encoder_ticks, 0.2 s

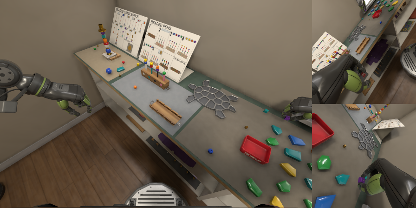R joints 85 85 -103 62 137 -58 -96, 427 -610 82, 18 -15 -97, 64 77 0, 5, tips 15 32 125, 16 60 126, 6 44 67, -10 42 59, -22 40 54. L joints 27 61 -7 116 96 -90 -33, 383 280 179, 0 0 -100, -35 94 0, 14, tips 15 -27 124, 15 -67 126, 6 -44 74, -10 -40 66, -22 -39 60. Torso joints 405. Base. Head 0 50. Camera 99 -1 567, 64 0 -77, 0 -100 0
3017,3016,879,2748,3607,1390,954,5,15,32,125,16,60,126,6,44,67,-10,42,59,-22,40,54,2357,2740,1968,3366,3144,1020,1670,14,15,-27,124,15,-67,126,6,-44,74,-10,-40,66,-22,-39,60,405,0,0,2048,2049,2618

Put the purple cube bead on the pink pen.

3015,3015,878,2744,3612,1389,949,0,15,37,123,17,54,125,6,44,66,-10,42,59,-22,41,54,2358,2740,1967,3370,3143,1020,1675,13,15,-26,124,14,-67,126,6,-43,73,-10,-40,66,-21,-39,60,405,37,37,2050,2050,2618
